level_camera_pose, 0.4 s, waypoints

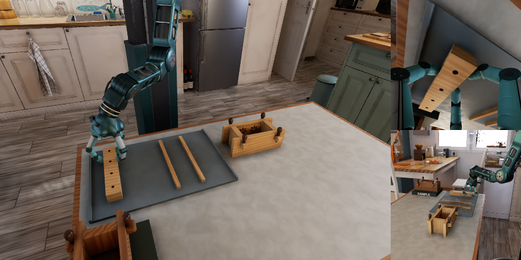R -261 507 554, 7 97 -22, 93 1 36, 45, tips 0 -38 144, 24 14 138, -24 14 139. Base. Camera 534, 1 57 82, 100 -2 0
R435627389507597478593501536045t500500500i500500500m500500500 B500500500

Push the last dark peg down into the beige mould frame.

R433628394508597479592500539022t500527478i476486481m523487480
